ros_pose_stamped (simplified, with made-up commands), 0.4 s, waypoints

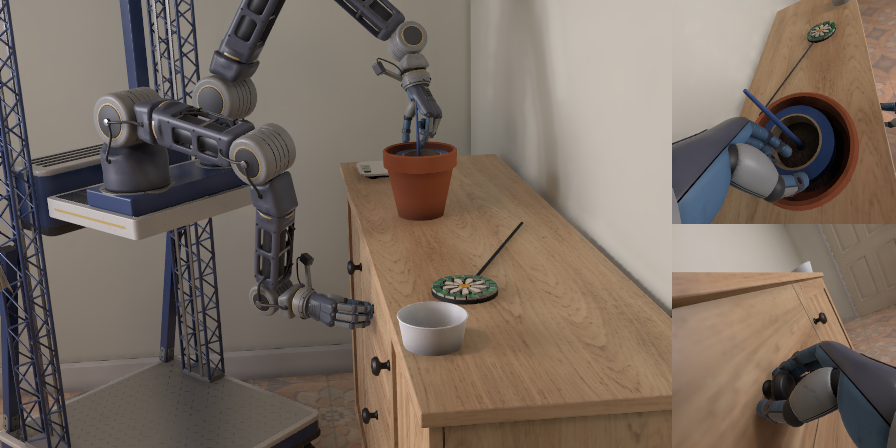R 715 8 661, 71 69 -14, 70 -70 8, 26, tips 13 16 105, 18 55 106, 4 55 105, -10 55 102. L 665 244 953, -24 -24 -94, -97 5 23, 15, tips 12 -20 104, 13 -58 105, 5 -37 62, -8 -34 56. Camera 1847 -1334 1369, -64 71 -29, 75 66 -4
right_pose: {position: {x: 0.7148, y: 0.0077, z: 0.6607}, orientation: {x: -0.687, y: -0.314, z: -0.616, w: 0.222}}
right_gripper: {position: 0.0260}
right_thumb: {thumb_x: 0.0128, thumb_y: 0.0164, thumb_z: 0.1048}
right_index: {index_x: 0.0177, index_y: 0.0553, index_z: 0.1056}
right_middle: {middle_x: 0.0036, middle_y: 0.0548, middle_z: 0.1053}
right_ring: {ring_x: -0.0103, ring_y: 0.0551, ring_z: 0.1023}
left_pose: {position: {x: 0.6647, y: 0.2443, z: 0.9532}, orientation: {x: 0.688, y: -0.706, z: 0.002, w: 0.170}}
left_gripper: {position: 0.0145}
left_thumb: {thumb_x: 0.0124, thumb_y: -0.0203, thumb_z: 0.1041}
left_index: {index_x: 0.0126, index_y: -0.0581, index_z: 0.1054}
left_middle: {middle_x: 0.0054, middle_y: -0.0367, middle_z: 0.0623}
left_ring: {ring_x: -0.0081, ring_y: -0.0338, ring_z: 0.0555}

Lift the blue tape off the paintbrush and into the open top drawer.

right_pose: {position: {x: 0.7146, y: 0.0082, z: 0.6605}, orientation: {x: -0.687, y: -0.314, z: -0.616, w: 0.222}}
right_gripper: {position: 0.0176}
right_thumb: {thumb_x: 0.0128, thumb_y: 0.0217, thumb_z: 0.1049}
right_index: {index_x: 0.0185, index_y: 0.0562, index_z: 0.1053}
right_middle: {middle_x: 0.0036, middle_y: 0.0516, middle_z: 0.1057}
right_ring: {ring_x: -0.0103, ring_y: 0.0486, ring_z: 0.1023}
left_pose: {position: {x: 0.6576, y: 0.2406, z: 0.9485}, orientation: {x: 0.687, y: -0.706, z: 0.002, w: 0.172}}
left_gripper: {position: 0.0151}
left_thumb: {thumb_x: 0.0122, thumb_y: -0.0201, thumb_z: 0.1041}
left_index: {index_x: 0.0125, index_y: -0.0578, index_z: 0.1051}
left_middle: {middle_x: 0.0053, middle_y: -0.0367, middle_z: 0.0616}
left_ring: {ring_x: -0.0081, ring_y: -0.0338, ring_z: 0.0557}
